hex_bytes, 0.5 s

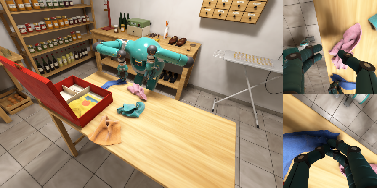R -132 670 1036, 3 100 0, 99 -3 12, 0, tips 0 -8 144, 12 3 147, -12 -5 143. L 90 575 909, 0 100 1, -65 1 -76, 35, tips 0 27 145, 12 -25 147, -12 -26 147. Base. Camera 714, 3 63 78, 100 -5 0

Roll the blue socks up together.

7FA7E37FB703814801FFA800800800800800800800800800800800800800800800B9C800800800800800800800800800800800800
